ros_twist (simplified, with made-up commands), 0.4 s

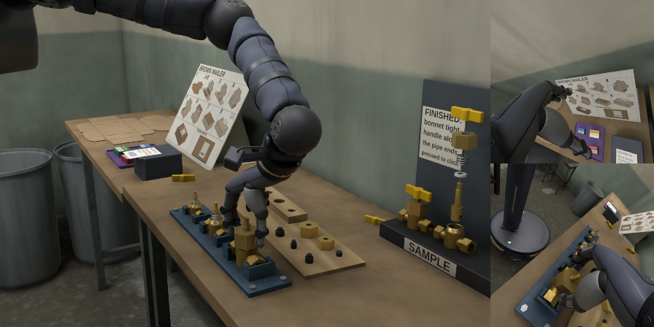R 84 -604 71, 0 0 -100, 39 92 0, 50, tips 15 14 124, 24 79 126, 6 79 126, -10 40 64, -22 40 57. L 579 -94 428, 0 0 -100, -100 0 0, 96, tips 15 12 123, 21 -106 124, 4 -106 125, -13 -107 122, -28 -104 102. Base. Camera -624 -1000 448, 83 47 -30, 48 -88 -3

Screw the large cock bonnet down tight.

right_twist: {linear: {x: 0.000, y: 0.000, z: -0.001}, angular: {x: -0.01, y: 0.01, z: 1.90}}
right_gripper: {position: 0.050}
right_thumb: {thumb_x: 0.000, thumb_y: 0.000, thumb_z: 0.000}
right_index: {index_x: 0.000, index_y: 0.000, index_z: 0.000}
right_middle: {middle_x: 0.000, middle_y: 0.000, middle_z: 0.000}
right_ring: {ring_x: 0.000, ring_y: 0.000, ring_z: 0.002}
right_little: {little_x: -0.001, little_y: 0.000, little_z: 0.003}
left_twist: {linear: {x: 0.000, y: 0.000, z: 0.000}, angular: {x: 0.00, y: 0.00, z: 0.00}}
left_gripper: {position: 0.096}
left_thumb: {thumb_x: 0.000, thumb_y: 0.000, thumb_z: 0.000}
left_index: {index_x: 0.000, index_y: 0.000, index_z: 0.000}
left_middle: {middle_x: 0.000, middle_y: 0.000, middle_z: 0.000}
left_ring: {ring_x: 0.000, ring_y: 0.000, ring_z: 0.000}
left_little: {little_x: 0.000, little_y: 0.000, little_z: 0.000}
cmd_vel: {linear: {x: 0.000, y: 0.000}, angular: {z: 0.000}}
